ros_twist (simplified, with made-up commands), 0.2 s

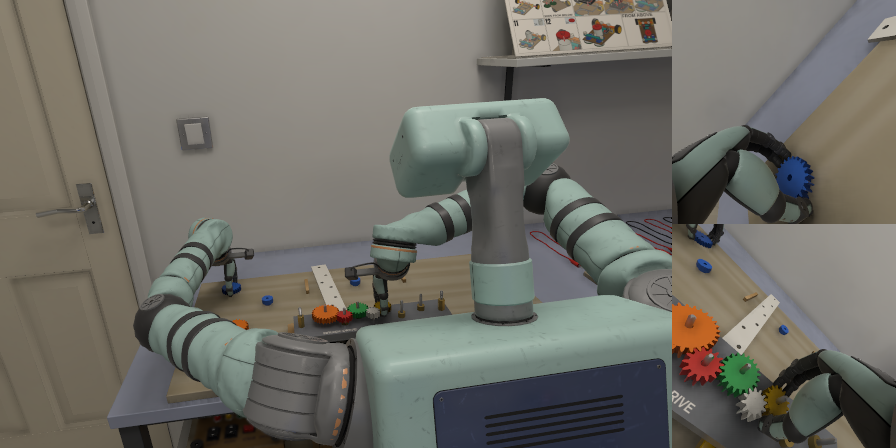R 480 52 899, 0 0 -100, 99 -12 0, 31, tips 13 16 105, 21 59 105, 5 59 105. L 729 380 850, 0 0 -100, -100 -1 0, 47, tips 13 -10 104, 20 -71 106, 5 -69 105. Base. Camera -299 228 1382, 93 -11 -36, -14 -99 -6

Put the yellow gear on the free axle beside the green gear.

right_twist: {linear: {x: -0.002, y: -0.001, z: 0.001}, angular: {x: 0.00, y: 0.00, z: 0.00}}
right_gripper: {position: 0.035}
right_thumb: {thumb_x: -0.001, thumb_y: -0.010, thumb_z: 0.001}
right_index: {index_x: 0.001, index_y: 0.016, index_z: 0.001}
right_middle: {middle_x: 0.000, middle_y: 0.009, middle_z: 0.002}
left_twist: {linear: {x: 0.000, y: 0.000, z: 0.000}, angular: {x: 0.00, y: 0.00, z: 0.00}}
left_gripper: {position: 0.039}
left_thumb: {thumb_x: 0.000, thumb_y: -0.010, thumb_z: 0.000}
left_index: {index_x: 0.000, index_y: 0.017, index_z: 0.000}
left_middle: {middle_x: 0.000, middle_y: 0.014, middle_z: 0.000}
cmd_vel: {linear: {x: 0.000, y: 0.000}, angular: {z: 0.00}}
